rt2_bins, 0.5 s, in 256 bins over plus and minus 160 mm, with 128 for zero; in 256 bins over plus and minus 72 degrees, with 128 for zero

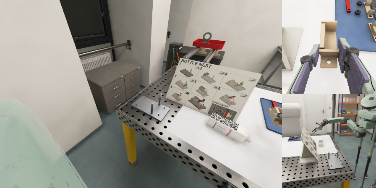R 858 -245 139, 77 5 -64, 7 -100 1, 35. Base. Head 39 37. Camera 224 55 499, 62 50 -60, 63 -78 0

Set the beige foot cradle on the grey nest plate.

0 66 195 155 128 128 129 197 128 128 128 128 128
